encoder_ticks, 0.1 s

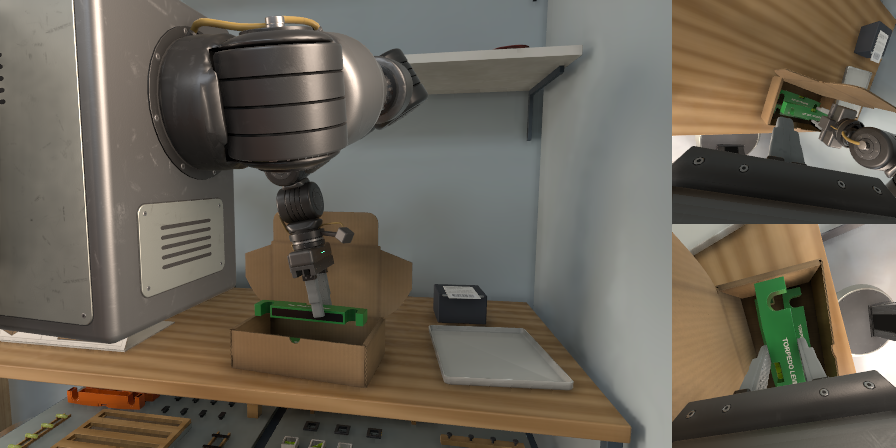R joints 104 7 -122 98 -71 10 88, 505 -144 114, 0 -21 -98, -100 1 0, 37. L joints 111 31 -100 116 -58 7 7, 512 88 279, 19 -41 -89, 8 -90 43, 0. Torso joints 774. Base. Camera -276 -411 365, 95 29 -10, 29 -96 0
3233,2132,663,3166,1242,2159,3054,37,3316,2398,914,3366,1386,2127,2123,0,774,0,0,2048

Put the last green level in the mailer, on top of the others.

3203,2128,652,3150,1253,2133,3049,28,3316,2399,913,3366,1386,2128,2123,0,774,0,0,2048
